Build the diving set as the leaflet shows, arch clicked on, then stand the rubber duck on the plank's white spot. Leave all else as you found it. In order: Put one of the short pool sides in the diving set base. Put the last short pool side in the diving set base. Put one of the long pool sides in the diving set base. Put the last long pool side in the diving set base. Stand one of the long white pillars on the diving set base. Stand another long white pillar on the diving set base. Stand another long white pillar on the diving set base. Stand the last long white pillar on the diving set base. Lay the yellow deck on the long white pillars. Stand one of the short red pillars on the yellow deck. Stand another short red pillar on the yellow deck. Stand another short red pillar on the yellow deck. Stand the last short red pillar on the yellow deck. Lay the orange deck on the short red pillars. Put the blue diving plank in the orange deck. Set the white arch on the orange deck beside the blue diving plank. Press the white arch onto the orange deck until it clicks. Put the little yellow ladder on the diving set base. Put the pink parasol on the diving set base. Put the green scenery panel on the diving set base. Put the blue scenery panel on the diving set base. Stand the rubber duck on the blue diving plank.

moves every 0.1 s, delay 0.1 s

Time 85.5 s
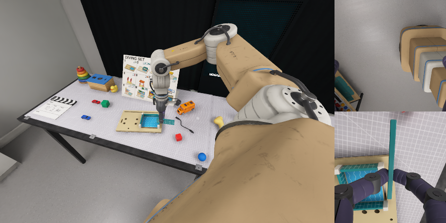C545 R496627362500600500484500401000t500493644i500508645e549533355 L370562224500600500565500576126t500575646i500426647e402491180 E450545

B521515535
B513509523
hold
hold
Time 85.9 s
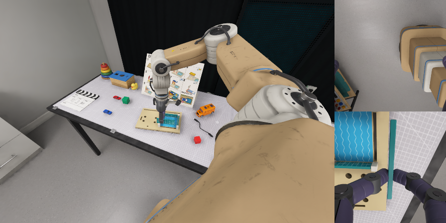C545 R496627362501600500484500401000t500493644i500508645e545533357 L371562224501600500565500576126t500575646i500426647e402491178 E450545

hold
hold
hold
Rt500528482i500457466
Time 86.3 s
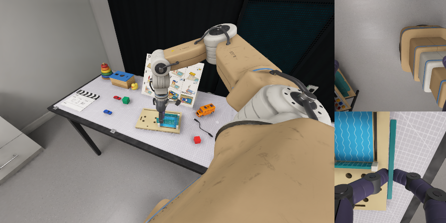C545 R495627363500600500484500401000t500493644i500508645e543533357 L370562224500600500565500576126t500575646i500426647e400491179 E450545

hold
hold
hold
hold
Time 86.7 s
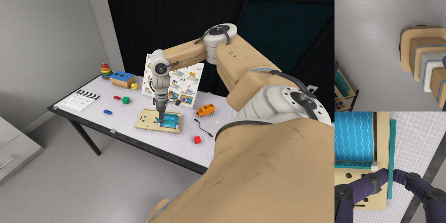C545 R495627362500600500484500401000t500493644i500508645e543533357 L370562224500600500565500576126t500575646i500426647e400491179 E450545

R504507506502500501500
R508515514503500503500
R510519517503500504500
R509519515503500503500
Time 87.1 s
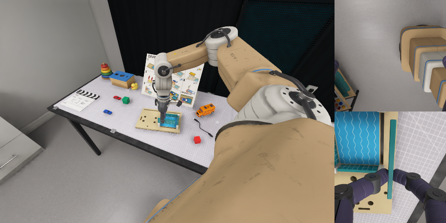C545 R497631367498600502484502401000t500493644i500508645e545535357 L370562224500600500565500576126t500575646i500426647e400491179 E450545

R506515509
R502510502
R500506499501500501500
R500504498
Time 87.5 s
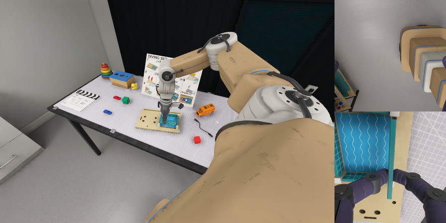C545 R499637370496600504484504401000t500493644i500508645e547539357 L370562224500600500565500576126t500575646i500426647e400491179 E450545

R500502498
hold
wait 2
R502499499
R504499499
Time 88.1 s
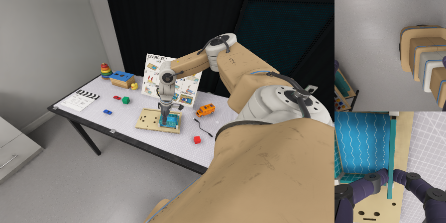C545 R499639370495600505484504401000t500493644i500508645e547540357 L370562224500600500565500576126t500575646i500426647e400491179 E450545

R503501499
R501502499
R499503499500500497500
R498503499500500496500
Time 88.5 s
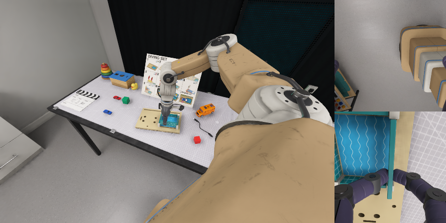C545 R500640370495600505484504401000t500493644i500508645e547540357 L370562224500600500565500576126t500575646i500426647e400491179 E450545

R498505499500500496500
R499506498500500497500
R500506499
R501505499
